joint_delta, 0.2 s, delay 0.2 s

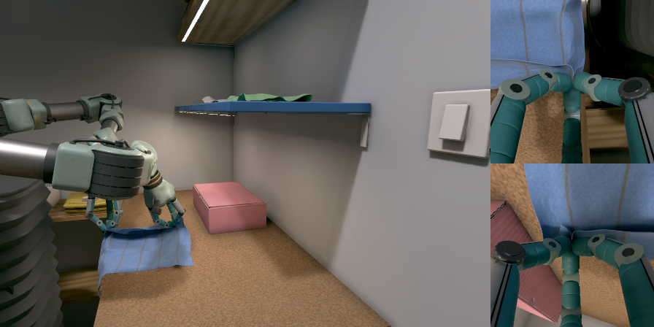R joints 78 5 -92 92 -151 87 107, 533 117 46, 39 24 -89, -74 66 -14, 1, tips 0 -10 143, 6 5 143, -7 2 143. L joints 101 42 -122 137 -123 63 -77, 342 128 47, 2 -24 -97, -92 -38 8, 3, tips 0 10 144, 7 -5 143, -8 -5 143. Torso joints 309. Base. Camera 458 -804 385, 31 94 -17, 95 -31 1

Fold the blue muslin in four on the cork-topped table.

R500503500503500500500507t500515491i480487484m521490484 L500497502500501501502506t500483490i480512484m521512484 B500500500
